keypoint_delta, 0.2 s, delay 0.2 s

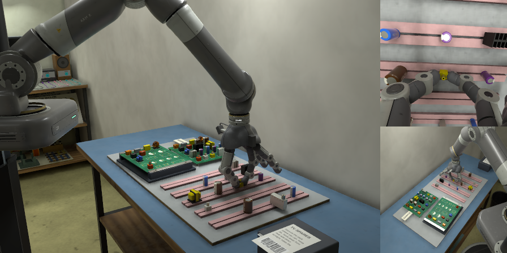R 135 460 1055, 2 100 1, 86 -2 51, 11, tips 0 -18 176, 30 122 159, 0 16 178, -30 122 159. Base. Camera 1301, -1 27 96, 100 3 0

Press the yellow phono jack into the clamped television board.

R500498500509500506491501495t500510496i500487509m500486495r500487510 B500500500
